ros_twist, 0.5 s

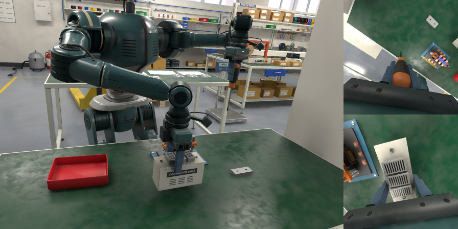R 533 -151 99, -1 0 -100, 94 -35 -1, 60. L 417 256 300, 0 0 -100, 6 -100 0, 29. Base. Camera 960 -567 470, -69 63 -35, 65 75 8

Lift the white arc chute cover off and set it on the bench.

right_twist: {linear: {x: 0.001, y: -0.004, z: -0.006}, angular: {x: 0.00, y: 0.00, z: 0.00}}
right_gripper: {position: 0.052}
left_twist: {linear: {x: 0.000, y: 0.000, z: 0.000}, angular: {x: 0.00, y: 0.00, z: 0.00}}
left_gripper: {position: 0.001}
cmd_vel: {linear: {x: 0.000, y: 0.000}, angular: {z: 0.000}}
